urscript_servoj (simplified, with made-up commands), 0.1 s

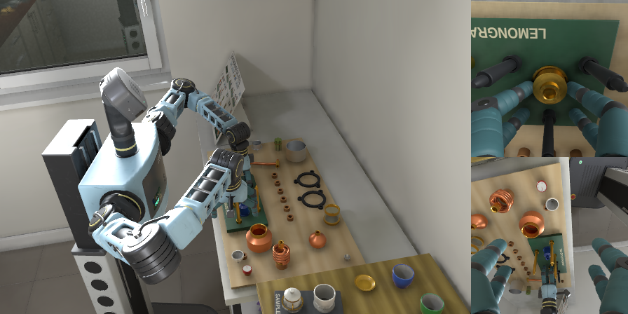R joints 126 48 -102 122 -55 72 66, 355 -66 258, -2 34 -94, -100 -8 0, 99, tips 19 -58 131, 19 58 131, -19 58 131, -19 -58 131. L joints 116 90 -132 134 -101 78 150, 329 315 44, 1 -2 -100, -26 97 -2, 34, tips 19 25 131, 19 -25 131, -19 -33 131, -19 33 131. Torso joints 649. Base. Camera 521 -1026 1110, -13 81 -57, 99 10 -8
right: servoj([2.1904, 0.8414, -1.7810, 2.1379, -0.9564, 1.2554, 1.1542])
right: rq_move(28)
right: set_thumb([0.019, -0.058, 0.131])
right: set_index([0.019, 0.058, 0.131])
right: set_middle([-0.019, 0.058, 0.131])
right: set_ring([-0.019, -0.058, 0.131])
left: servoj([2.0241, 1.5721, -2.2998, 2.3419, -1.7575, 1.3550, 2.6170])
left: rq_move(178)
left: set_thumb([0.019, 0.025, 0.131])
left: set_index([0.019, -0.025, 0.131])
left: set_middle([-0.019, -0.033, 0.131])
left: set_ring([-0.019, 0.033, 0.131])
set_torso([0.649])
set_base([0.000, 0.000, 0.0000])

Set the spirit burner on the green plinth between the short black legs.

right: servoj([2.1907, 0.8202, -1.7802, 2.1431, -0.9611, 1.2477, 1.1673])
right: rq_move(65)
right: set_thumb([0.019, -0.046, 0.131])
right: set_index([0.019, 0.047, 0.131])
right: set_middle([-0.019, 0.046, 0.131])
right: set_ring([-0.019, -0.046, 0.131])
left: servoj([2.0226, 1.5722, -2.3011, 2.3412, -1.7591, 1.3529, 2.6163])
left: rq_move(211)
left: set_thumb([0.019, 0.025, 0.132])
left: set_index([0.019, -0.023, 0.131])
left: set_middle([-0.019, -0.034, 0.131])
left: set_ring([-0.019, 0.034, 0.131])
set_base([0.000, 0.000, -0.0001])
